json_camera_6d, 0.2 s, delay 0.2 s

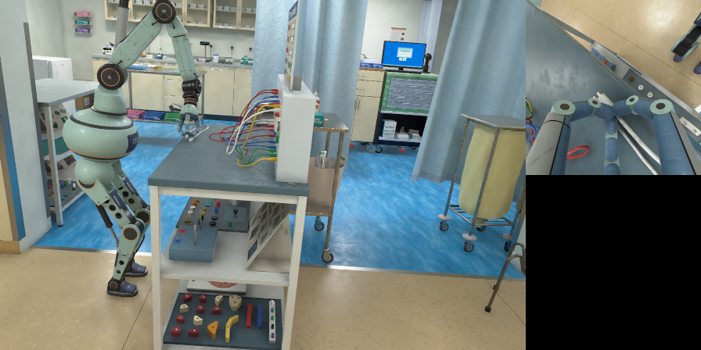R -349 -182 1839, -3 96 -27, -7 26 96, 3, tips 0 -8 128, 9 3 132, -10 2 131. Base. Camera 1336, 7 -94 -33
{"arm": {"position": [-0.349, -0.182, 1.839], "rotation": [-0.997, -0.048, -0.057, -0.067, 0.264, 0.962], "gripper": 0.003, "thumb": [0.000, -0.008, 0.128], "index": [0.009, 0.003, 0.132], "middle": [-0.010, 0.002, 0.131]}, "base": [0.000, 0.000, 0.000]}

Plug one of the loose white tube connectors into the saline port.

{"arm": {"position": [-0.337, -0.211, 1.835], "rotation": [-0.997, -0.051, -0.055, -0.067, 0.266, 0.962], "gripper": 0.000, "thumb": [0.000, -0.004, 0.126], "index": [-0.004, -0.003, 0.122], "middle": [0.004, -0.003, 0.123]}, "base": [0.000, 0.000, 0.000]}
